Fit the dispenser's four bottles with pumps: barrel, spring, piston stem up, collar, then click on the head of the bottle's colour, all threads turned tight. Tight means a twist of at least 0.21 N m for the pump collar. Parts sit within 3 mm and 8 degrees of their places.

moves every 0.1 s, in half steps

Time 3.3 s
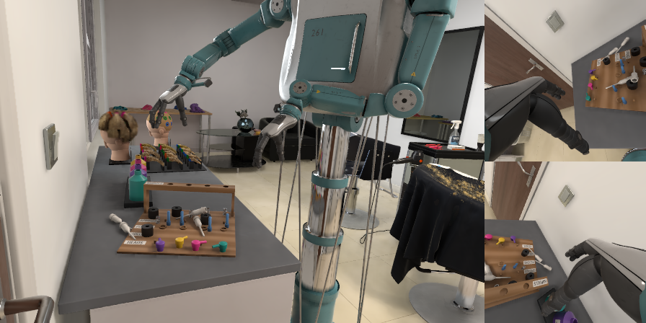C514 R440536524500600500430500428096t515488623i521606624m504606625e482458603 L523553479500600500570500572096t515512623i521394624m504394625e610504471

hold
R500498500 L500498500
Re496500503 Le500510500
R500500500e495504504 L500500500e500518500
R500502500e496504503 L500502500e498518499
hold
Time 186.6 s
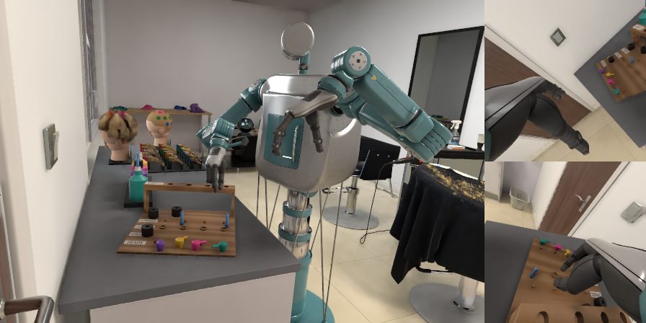C514 R486586503510599488464493407009t515530624i516564626m506544575e467557602 L535534432500600500593500536096t515512623i521394624m504394625e616526447

R562550440511480522500e529504416
R547554455507482520500
R524548477504488514500
R508538493502494505500
R500522500
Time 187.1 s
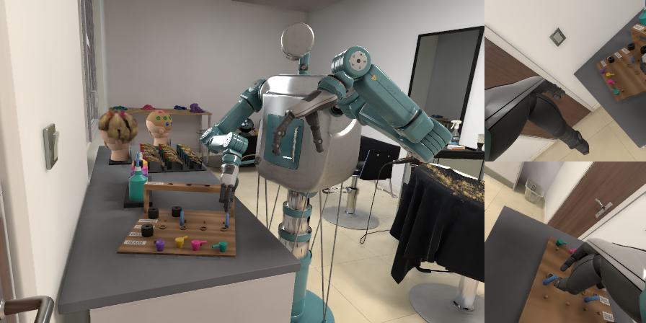C514 R494598495499600495476495403009t515530624i516564626m506544575e473559589 L535533432500600500593500536096t515512623i521394624m504394625e616526447

R500508500500500500500
hold
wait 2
R500508500
R500518500
R501524498
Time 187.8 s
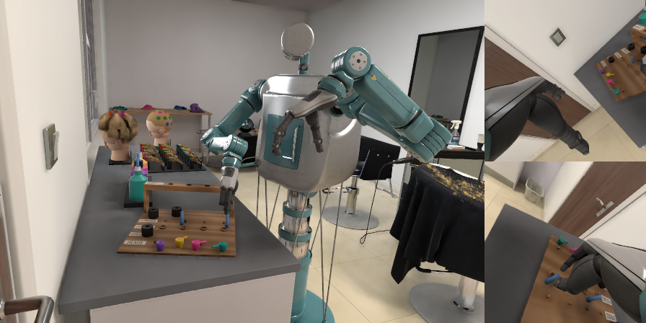C514 R494600495499600495476495403009t515530624i516564626m506544575e474560589 L535534432500600500593500536096t515512623i521394624m504394625e616526447

R499526497t500503500i500496500
R500522500t499505500i500494500
R500518500t499505500i500494500
Rt500505500i501493500
Rt500505500i501493500
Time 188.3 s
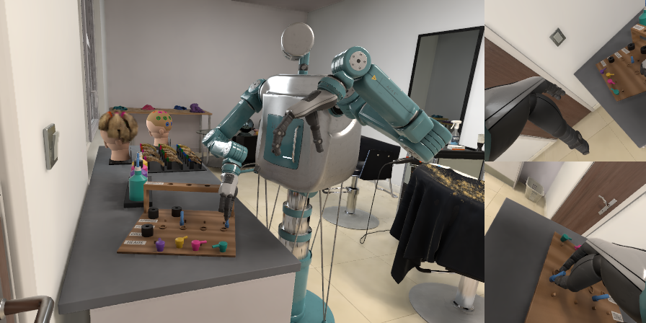C514 R494605495499600495476495403001t515535625i516558626m506544575e475562590 L535534432500600500593500536096t515512623i521394624m504394625e616526447

R500500500t500501500i500497499
Rt501505498i501493497m500500499
Rt501510496i502490495m500500497
Rt502513495i502488495
Ri502489496m500500497
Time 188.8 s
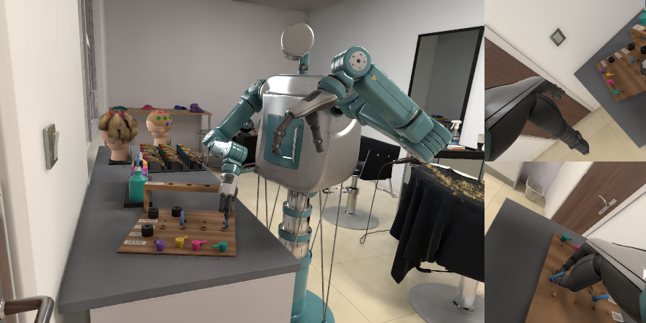C514 R494605495499600495476495403000t515536624i516555625m506544573e475562590 L535534432500600500593500536096t515512623i521394624m504394625e616526447

Rm500500497
Rm500500497
Rt501511497i502488496m500500497
R500498500
R500484500m500500497
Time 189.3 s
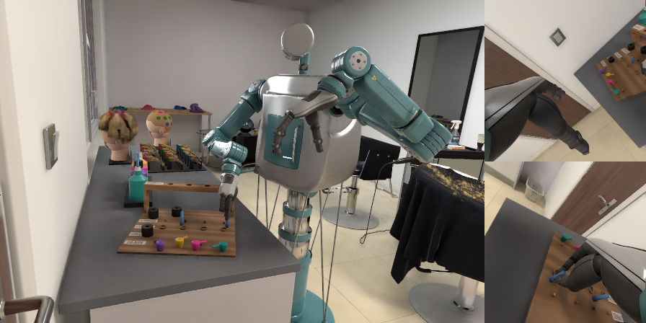C514 R494605495499600495476495403000t515536624i517555626m506544568e475562590 L535534432500600500593500536096t515512623i521394624m504394625e616526447

R500466500
R498438499t502511496m500500497
R494416503501502498500e474468486
R476412519504500497500m500501497
R453420536505500496500
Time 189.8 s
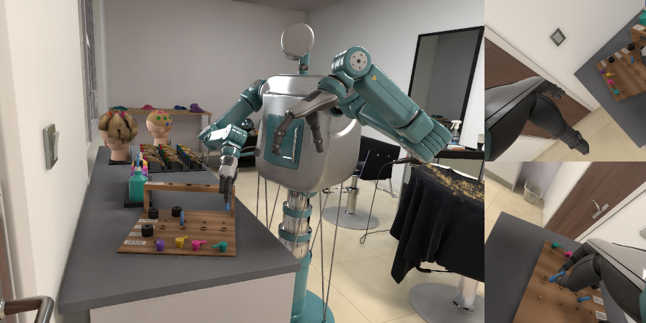C514 R492588496499600495475495403000t515536624i517555626m506544564e469555589 L535534431500600500593500536096t515512623i521394624m504394625e616526447

R437434550505500496500
R428444559505500496500
R424448561506500497500
R423450563507500495500
R423452563
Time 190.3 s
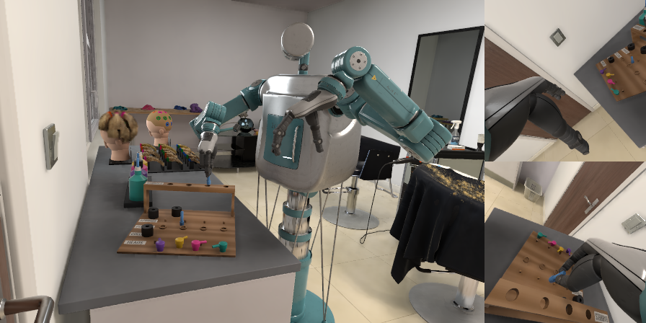C514 R475574511503600499475500403000t515536624i517555626m506545563e458546603 L535534432500600500593500536096t515512623i521394624m504394625e616526447

R423452563505500496500
R421454562505500496500
R420460564506500497500e479456561
R419466566506500497500
R417470567505500496500
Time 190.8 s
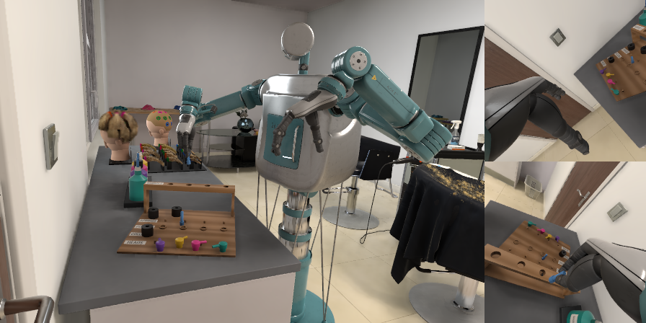C514 R452561530507600504475506403000t515536624i517555626m506545563e452536620 L535533432500600500593500536096t515512623i521394624m504394625e616526447

R416478568505500496500
R416484568506500497500t503511497
R416492568506500497500
R413500569505500496500
R413508569505500496500
